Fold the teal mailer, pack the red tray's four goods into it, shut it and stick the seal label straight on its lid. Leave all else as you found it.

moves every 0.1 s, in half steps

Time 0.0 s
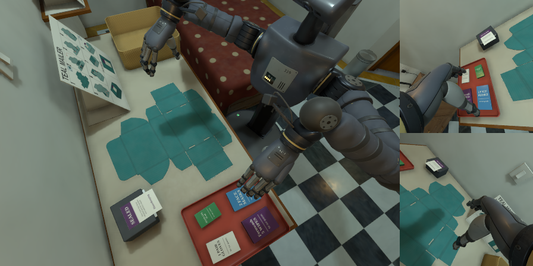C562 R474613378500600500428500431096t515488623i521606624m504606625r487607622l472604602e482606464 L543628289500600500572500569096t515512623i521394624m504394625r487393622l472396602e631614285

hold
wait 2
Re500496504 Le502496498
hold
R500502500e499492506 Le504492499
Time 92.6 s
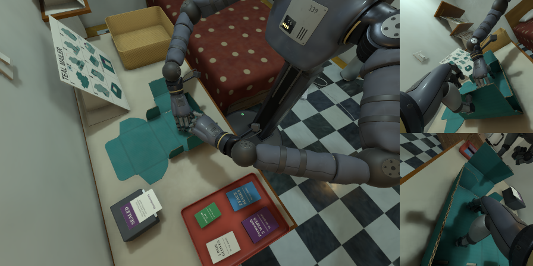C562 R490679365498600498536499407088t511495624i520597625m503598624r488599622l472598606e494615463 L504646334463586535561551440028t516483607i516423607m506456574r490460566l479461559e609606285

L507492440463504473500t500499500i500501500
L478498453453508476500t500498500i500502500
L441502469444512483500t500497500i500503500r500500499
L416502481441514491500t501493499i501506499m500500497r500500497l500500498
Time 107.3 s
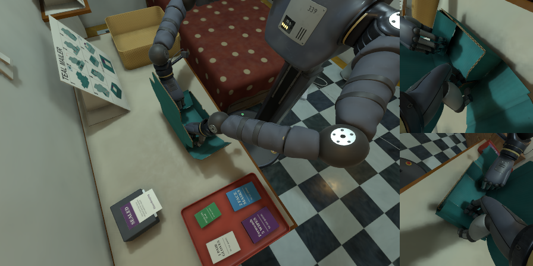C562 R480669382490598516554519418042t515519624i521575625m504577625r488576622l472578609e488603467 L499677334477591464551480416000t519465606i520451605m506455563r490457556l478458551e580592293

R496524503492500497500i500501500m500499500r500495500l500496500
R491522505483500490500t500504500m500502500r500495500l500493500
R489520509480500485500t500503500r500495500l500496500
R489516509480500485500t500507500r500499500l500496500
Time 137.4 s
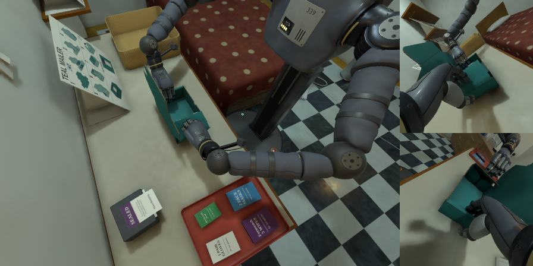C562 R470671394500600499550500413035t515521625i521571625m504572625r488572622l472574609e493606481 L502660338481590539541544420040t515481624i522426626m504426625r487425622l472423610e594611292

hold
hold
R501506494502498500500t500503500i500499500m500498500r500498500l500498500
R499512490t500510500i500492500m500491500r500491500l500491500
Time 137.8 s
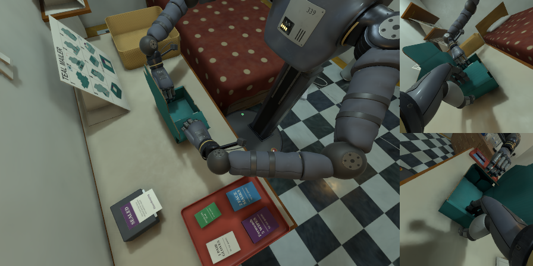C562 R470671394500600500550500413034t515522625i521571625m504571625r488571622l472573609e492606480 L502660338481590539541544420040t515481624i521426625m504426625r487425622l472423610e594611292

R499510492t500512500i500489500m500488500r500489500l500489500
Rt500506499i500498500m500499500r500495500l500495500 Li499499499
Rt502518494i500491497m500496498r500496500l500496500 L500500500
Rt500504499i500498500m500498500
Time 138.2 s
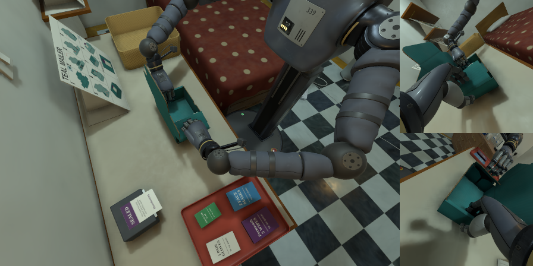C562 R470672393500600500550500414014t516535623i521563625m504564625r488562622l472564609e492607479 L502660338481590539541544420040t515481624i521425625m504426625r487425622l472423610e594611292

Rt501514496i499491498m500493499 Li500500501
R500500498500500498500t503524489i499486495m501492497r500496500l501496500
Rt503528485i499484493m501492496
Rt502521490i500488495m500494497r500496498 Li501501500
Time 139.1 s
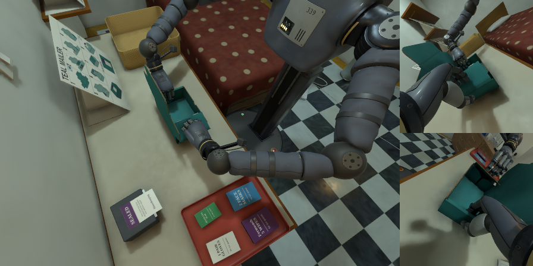C562 R470672393501600500551500414004t516540622i520558624m504559625r488558622l472558609e492607478 L502660338481590539541544420040t515481624i521426625m504426625r487425622l472423610e594611292

R500504500
R500508500
R500510500l501499500 Li499500500
hold
hold
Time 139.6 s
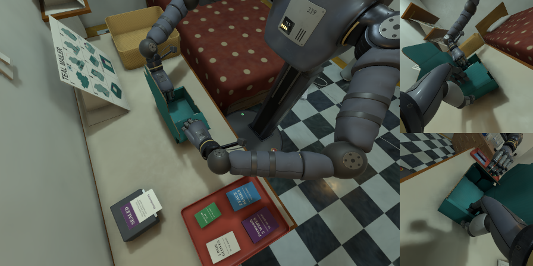C562 R470673393500600500551500414004t516540622i520558624m505558624r488558622l473558609e492607478 L502660338480590539541544420039t515481624i521426625m504426625r487425622l472423610e594611292

L494508501517500508500
L491514505530500516500
L485520520525498513500e495540526
L480516534
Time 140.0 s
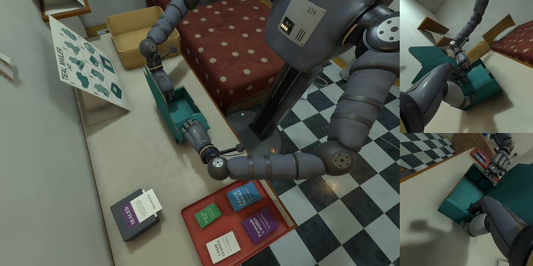C562 R470673393500600500551500414004t516540622i520558624m505558624r488558622l473558609e492607478 L500662341473581552537559428039t515481624i520426625m504426625r487425622l472423610e594617296

L477510535494500497500
L480502530481500490500t500499500r500501500l500501500
L485490522470500484500
L490484515460500479500t500499500l501500500
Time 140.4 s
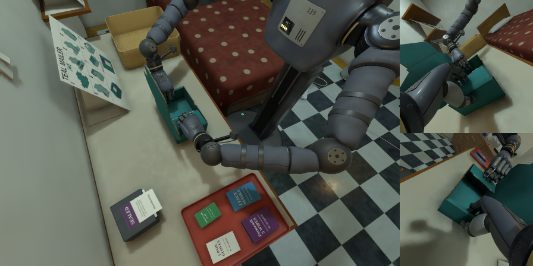C562 R470673393500600500551500414004t516540622i520558624m505558624r488558622l473558609e492607478 L497662347481590538542543420041t515482625i520426625m504426625r487426622l472424610e589613296

L491484511456500478500
L491490509454500478500t500501499i501498500m500498500r500497500l500497500e446416495
L493502509455500476500e440420509
L493512507457500476500t500503500i500496500m500496500r500496500l500497500e437432522
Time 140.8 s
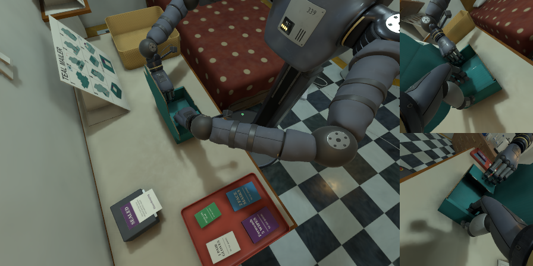C562 R470673393500600500551500414004t516540622i520558624m505558624r488558622l473558609e492607478 L496662348497600506546507411043t515482624i521424625m504424625r487423622l472421610e578597295

L495518505460500479500
L496520503466500484500t500501501i500499500r500499500
L498522502477500489500
L498524500489500495500t500496500i500503500m500502501r500503500l500502500
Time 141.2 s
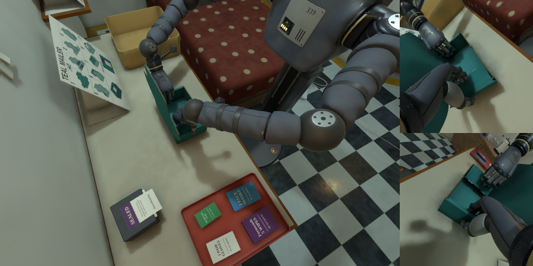C562 R470673393500600500551500414004t516540622i520558624m505558624r488558622l473558609e492607478 L496666348508599485545483412046t515484625i521423625m504422625r487422622l473420610e568589301

L500526500494500497500t501488498i500506499m500502500l500503500
L500526498t502478495i500511498m500505499r500506500l500506500
L500524496506500503500t502478495i500511498m500506499r500505500
L501520492517502508500i500510498
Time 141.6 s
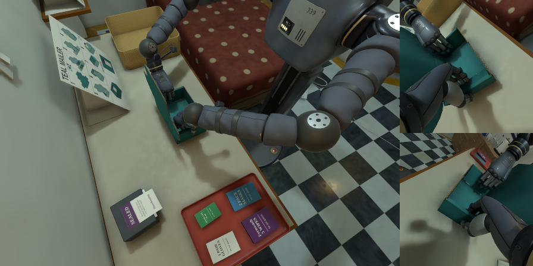C562 R470673393500600500551500414004t516540622i520558624m505558624r488558622l473558609e492607478 L496670347507599486546485412028t516472623i521431624m504428624r487428622l473426610e568591302

L501520492525502511500t501482495i499510498m500505499r500504500l500504500
L501518492525502511500t501482494i499510498m500505499r500504500l500505500
L501512494517500508500t501482494i499510498m500505499r500504500
L498506498t501483495i500509498m500504500r500503500l500503500
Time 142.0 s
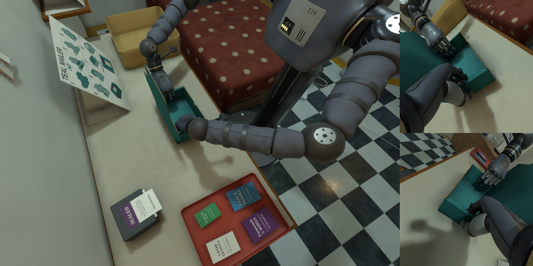C562 R470673393500600500551500414004t516540622i520558624m505558624r488558622l473558609e492607478 L497672345500600500546500411018t516467622i521434624m504433623r487433622l472431610e574599298

L498506498t501482494i500512497m500504499r500503500l500502500
L498506498t501481494i500514497m500505499l500503500
L500506496t501479493i499515496m500506499r500503500
Lt501478492i499516495m501507498r501505498l500502500
L500506496t501476491i499518495m501509498r501506498l500502500
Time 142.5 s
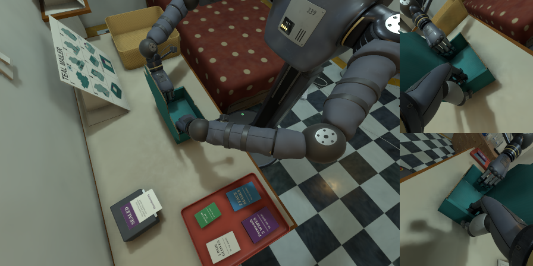C562 R470673393500600500551500414004t516540622i520558624m505558624r488558622l473558609e492607478 L497672345500600501545500411016t516465622i521434625m504434624r487435622l472434610e575599298

Lt502475490i500519494m501509497l500502500
hold
Ri500482492m500492496l500499500 Lt502473488i499519493m500509496l500502500
L500510498t502472488i498520493e496496501
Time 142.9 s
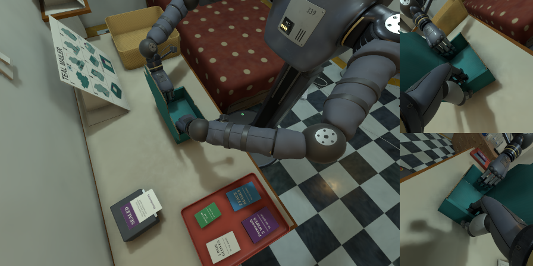C562 R470673393500600500551500414004t516540622i520558624m505558624r488558622l473558609e492607478 L497672345500600501545501411016t516466623i522435625m504435624r488436621l472436610e575599298

L500514498t502471487
L500516496t502470486i499521492m500510496
L499518496t503469485
hold
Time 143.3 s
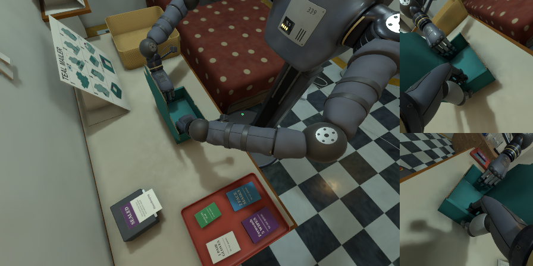C562 R470673393500600500551500414004t516540622i521558624m504558624r488558622l472558609e492607478 L497672345500600501545501411015t516465623i520435625m504435624r488436621l472437610e575598298

hold
R502508500t503528486i499484494m500493498 Lt504467484i500520493m501509497
R502506498t502520491i500489496m500496498r500497499
R502506498t501507498i500496499m500498500r500499500 L500518496
R504504497502502500500t501500500i500501500m500500499r500501500l500501500
Rt500499500i500502500m500502500r500502500l500502500
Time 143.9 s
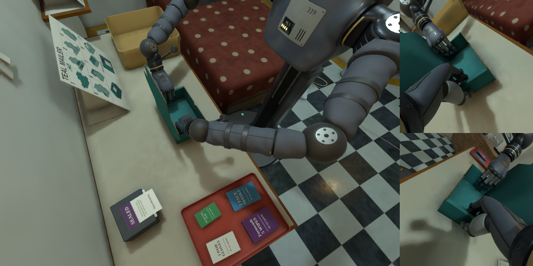C562 R471672393500600500550501413007t515537623i521559624m504559624r488559622l472558609e492607478 L497672345500600501545501411015t516465623i522435625m504435624r488436621l472437610e575598298

R502498498t500502499i500500499m500500499r500500499l500501500
R500472498t501501499i500501500m500501500r500501500l500502500
R500442496498504500500t501498499i500504500m500505500r500505500l500505500
R507418491494516499500t500487500i500512501m500511501r500510500l500511500e496464532
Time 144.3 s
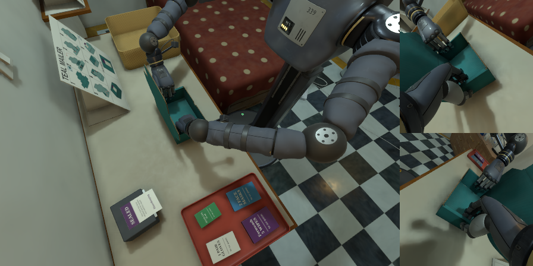C562 R471664392500600500547500412014t516534623i521562624m504563624r487562621l472562609e492605480 L497672345500600501545501411015t516465623i522435625m504435624r488436621l472437610e575598298

R518412484488530497500t500490501i500506501m500505501r500507500l500508500e503462545
R529430477482546496500t500485501i500509501m500509501r500510500l500510500e513472556
R537456474478558495500t500494501i500504500m500505500r500506500l500507500
R542476473478560495500t500494500i500506500m500507500r500507500l500508500
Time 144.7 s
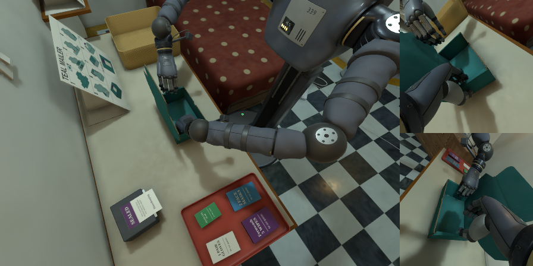C562 R477651388500599488519489403037t516520624i521572625m504572625r487572621l472573610e494599491 L497672345500600501545501411015t516465623i522435625m504435624r488436621l472437610e575599298

R544482469480556496500i500504500m500504500r500504500e520506535
R547490465482550498500t500498500m500503500r500503500l500503500e520530517
R549498462486546500500i500502500e523560497
R550502458488544502500e527584479
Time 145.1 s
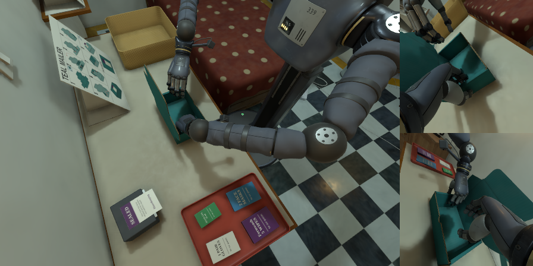C562 R489648380493597476479475406044t515518624i521576625m504576625r487576621l472578610e498605495 L497672345500600501545501411015t516465623i522435625m504435624r488436621l472437610e575598298

R554504454490546503500e538610456
R565510444491552505500e552634422
R575512435489560507500
R580512425489560507500
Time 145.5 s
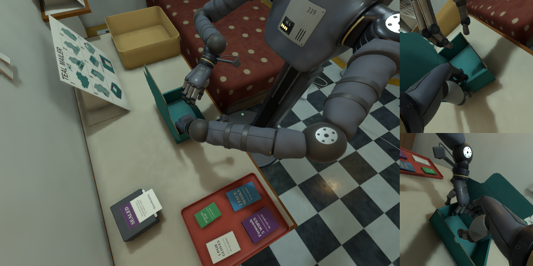C562 R504650368480594473446466423044t515517624i521576625m504576625r487577621l473578610e509631480 L497672345500600501545501411015t516465623i522435625m504435624r488436621l472437610e575598298

R576516425491552505500
R559524427496532503500e563560385
R540532438500514502500e538530422
R519538462e521514464
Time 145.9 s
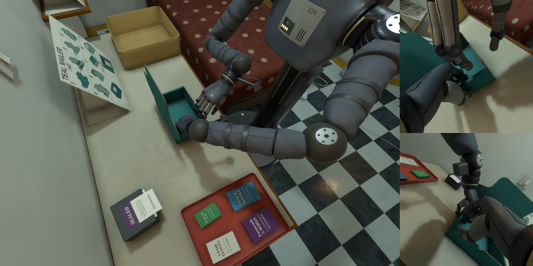C562 R515654354473593474432463437044t515517624i521576625m504576625r487577621l473578610e522646457 L497672345500600501545501411015t516465623i522435625m504435624r488436621l472437610e575598298

R508536485
R500522496
R498508498
hold
hold
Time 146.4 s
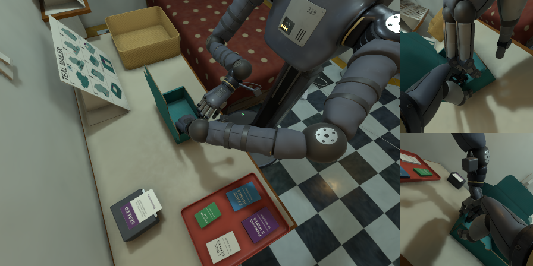C562 R516658353473593475432463437044t515517624i521576625m504576625r487577621l473578610e524647456 L497672345500600501545501411015t516465623i522435625m504435624r488436621l472437610e575598298

hold
hold
R494502497
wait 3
R496512500
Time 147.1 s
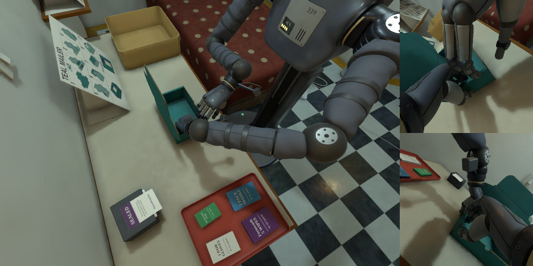C562 R516658353473593475432463437044t515517624i521576625m504576625r487577621l473578610e524647456 L497672345500600501545501411015t516465623i522435625m504435624r488436621l472437610e575598298

R496522500
R496526500
R496524501
R496526503
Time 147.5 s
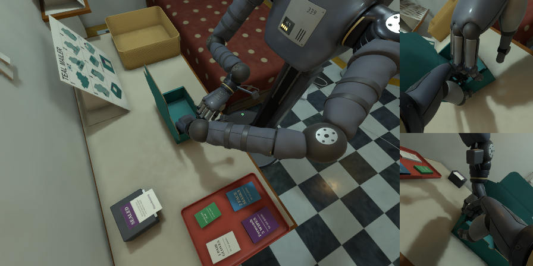C562 R515663353473593475432463437044t515517624i521576625m504576625r487577621l473578610e525648458 L497672345500600501545501411015t516465623i522435625m504435624r488436621l472437610e575598298

R496526503
R496530503
R494538503
R493544505504500497500m500498502
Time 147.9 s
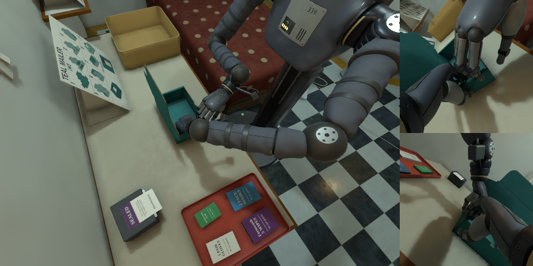C562 R515664354471592472433460437045t515517624i521576625m504578623r487577621l473578610e526648459 L497672345499600501545501411015t516465623i522435625m504435624r488436621l472437610e575599298

R493550507m500498503
R491550507m499496504
Rm499494505
Rm499492505
